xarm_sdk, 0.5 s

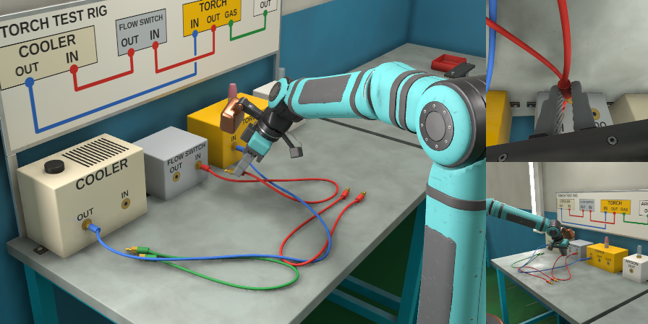R 543 -464 79, 51 2 -86, -4 100 0, 13. Camera 219 771 750, 22 -86 -45, -97 -26 2
arm.set_servo_cartesian([543.5, -464.3, 79.2, -179.9, 31.0, -177.5])
arm.set_gripper_position(97)

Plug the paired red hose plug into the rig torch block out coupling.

arm.set_servo_cartesian([509.5, -619.0, 94.8, -180.0, 31.0, -196.3])
arm.set_gripper_position(0)
